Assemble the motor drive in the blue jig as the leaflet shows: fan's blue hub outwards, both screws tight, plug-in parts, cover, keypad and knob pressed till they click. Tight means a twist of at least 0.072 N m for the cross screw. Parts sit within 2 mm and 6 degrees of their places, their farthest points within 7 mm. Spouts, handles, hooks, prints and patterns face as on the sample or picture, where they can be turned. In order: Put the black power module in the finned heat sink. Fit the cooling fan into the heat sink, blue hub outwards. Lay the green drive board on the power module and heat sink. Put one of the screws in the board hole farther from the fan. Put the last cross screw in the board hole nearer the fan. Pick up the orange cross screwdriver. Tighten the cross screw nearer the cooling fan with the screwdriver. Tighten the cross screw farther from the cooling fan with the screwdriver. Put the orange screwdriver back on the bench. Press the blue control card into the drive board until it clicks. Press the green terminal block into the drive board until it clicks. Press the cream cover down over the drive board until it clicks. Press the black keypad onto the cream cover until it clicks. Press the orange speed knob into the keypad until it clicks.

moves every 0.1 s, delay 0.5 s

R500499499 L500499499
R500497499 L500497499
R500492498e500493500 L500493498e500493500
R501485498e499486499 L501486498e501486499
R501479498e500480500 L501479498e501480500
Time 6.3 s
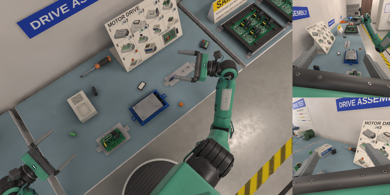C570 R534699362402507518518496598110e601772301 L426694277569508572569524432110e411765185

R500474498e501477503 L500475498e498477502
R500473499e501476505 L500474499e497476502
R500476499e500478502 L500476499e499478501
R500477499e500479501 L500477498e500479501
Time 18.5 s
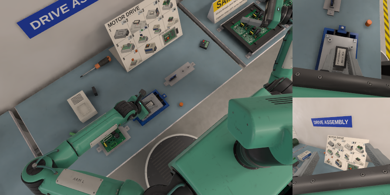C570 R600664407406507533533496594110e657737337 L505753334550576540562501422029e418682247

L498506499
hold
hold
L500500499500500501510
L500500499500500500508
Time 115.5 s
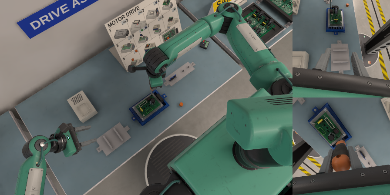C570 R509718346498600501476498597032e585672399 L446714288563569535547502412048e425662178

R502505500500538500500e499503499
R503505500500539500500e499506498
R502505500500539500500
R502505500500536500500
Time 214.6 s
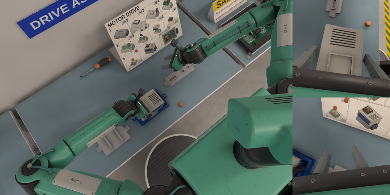C570 R524742387440577521533500594049e635656401 L504747333549577541562502422110e417675247

hold
hold
hold
L501500499
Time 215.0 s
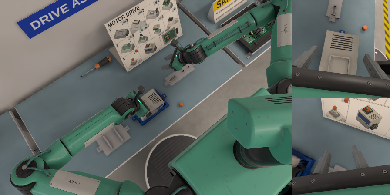C570 R524742387440577521533500594049e635656401 L504741333549577541562502422110e416672246

R500500499e496497501 Le501498503
Re495496501 Le502495504
Re495496501 Le502494503
Re495496501 Le503494502
Re495495501 L501501499e503494503
Re494494501 Le503493503
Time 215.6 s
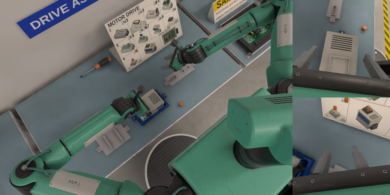C570 R524743387440577521534500594049e635656401 L504740333549577541562502422110e416671246

Re495495500 Le503493503
Re495494500 Le503491502
Re495494500 L501499499e504491503
Re495494500 Le504491503
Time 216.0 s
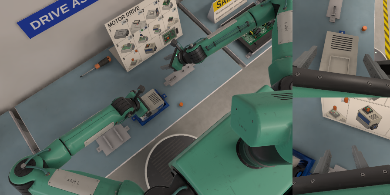C570 R524743387440577521533500594049e633653401 L504741333549577541562502422110e417668247

R501499498e495495500 Le503492503
Re496496500 L501499498e502494502
R500498499e497497500 L500498499e502495502
R500498499e498498500 L500498499
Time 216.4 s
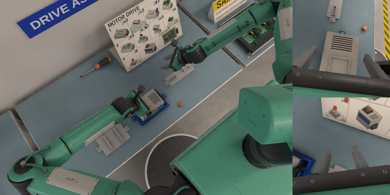C570 R524743387440577521533500594049e632651401 L504741333549577541562502422110e418665248

Re499500500
hold
hold
hold
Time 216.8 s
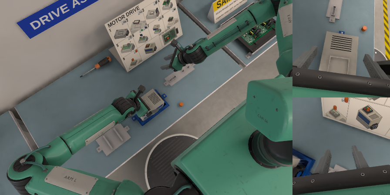C570 R524742387440577521533500594049e631649401 L504740333549577541562502422110e419662248

Re504509497
Re511517494
Re514521492
Re513520492
R500499499e513522491
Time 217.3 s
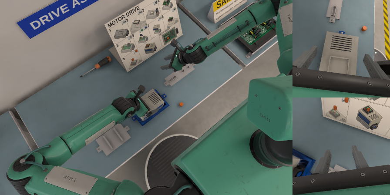C570 R524742387440577521533500594049e631649401 L504740333549577541562502422110e419662248

R499499499500500501500e512522490
R500499499e512521490
Re511521489
Re510522488
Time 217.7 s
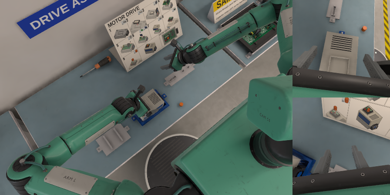C570 R524742387440577521533500594049e637657398 L504740333549577541562502422110e419662248

Re508521488
R500499499
hold
hold
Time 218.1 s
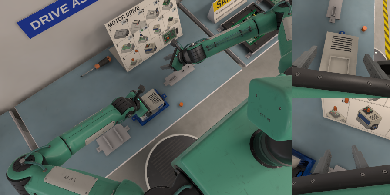C570 R524743387439577521533500594049e642666393 L504740333549577541562502422110e419662248

hold
R504495502501502500512 L498492499500499500500
R508492505501506501500 L494486498500498500500
R514493509501510502500 L482484496500493500500
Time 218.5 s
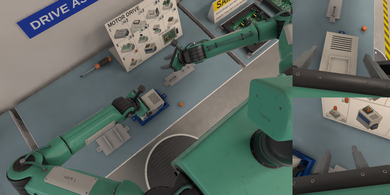C570 R524742387439577521534501594049e645671390 L504740333549577541562502422110e419662248

R519495513501514502500 L470486495500488500500
R521497516501517502500 L462491494500485500500
R522498517501518502500 L459497493500483500500
R524500518502518502500 L457502494500483500500e497498467
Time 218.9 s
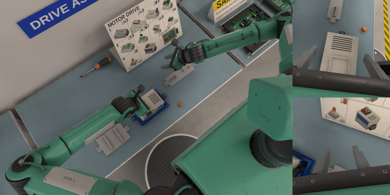C570 R526741389440576524537500593061e646671390 L502738333549577542563502423110e418660247

R525501518502518501500 L457504494500483500500e499498471
R525502518502518501500 L457506494500483500500e500500472
R524503518502518502500 L458507493500483500500
R525503518502518502500 L457508493500483500500
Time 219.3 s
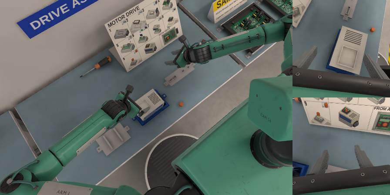C570 R534740395445574539558501582061e653672386 L487734331539577551578501438110e416659232

R526503517502518501500 L457509493500483500500
R526503517502518501500 L461509494500484500500
R525504517503518501500 L465508494500486500500
R526505517503518500500 L474506496500489500500e501500491
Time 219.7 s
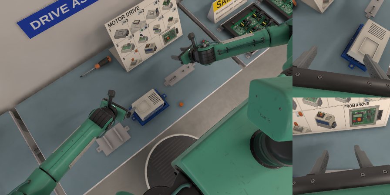C570 R546741405457571556580501560061e658673383 L466737328523577560593501463110e416659219

R526504517502518500500 L484504497500493500500
R526505516502519500500 L492501498500497500500
R526506516503519500500
R526506516503518500500
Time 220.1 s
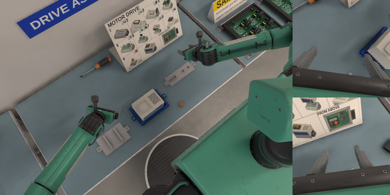C570 R556743411470569566592501540061e660674381 L451740325511577563598500482110e418661210

R527506516503518500500
R526506515503518500500
R526508515502518500500
R527509515502518499500
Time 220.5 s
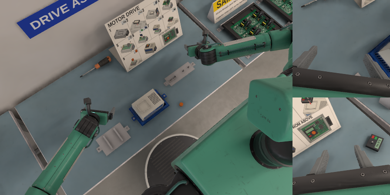C570 R567745419490566574599500513061e660676380 L446741324507577564599500489110e418661209

R527510515503518499500
R525511513503517499500
R522512511502515499500
R516512508501511499500
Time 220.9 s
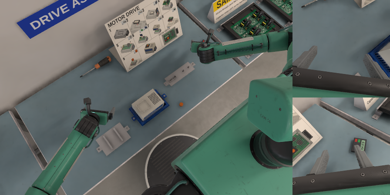C570 R578749426510563577599501487061e659679379 L446741324507577564599500488110e418661209

R510512504501507500500
R505507501
hold
hold
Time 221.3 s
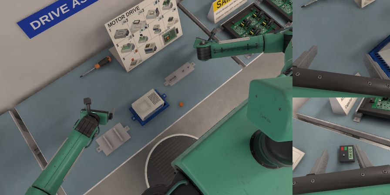C570 R589754432530560574593500462061e657683378 L446741324507577564599500488110e418661209

hold
R500499500
R500500500
R499506500
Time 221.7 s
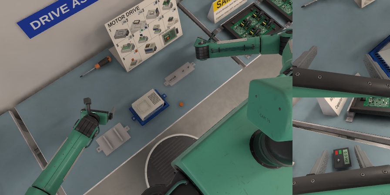C570 R592757434534560572590501457061e656685377 L446741324507577564599500488110e418661209

R499513500
R499517500
R499515500
R500508499
hold
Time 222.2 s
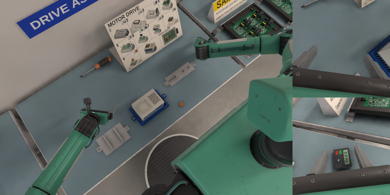C570 R591758434534560572590501457061e655685377 L446741324507577564599500488110e418661209

hold
hold
R501499499500500500469
hold
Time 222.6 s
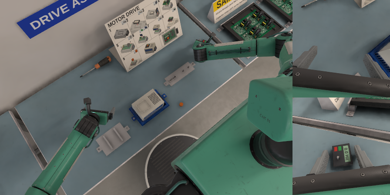C570 R591764434534560572590501457061e653688376 L446741324507577564599500488110e418661209

hold
hold
R500495500
R500487500
R495479494500496500500
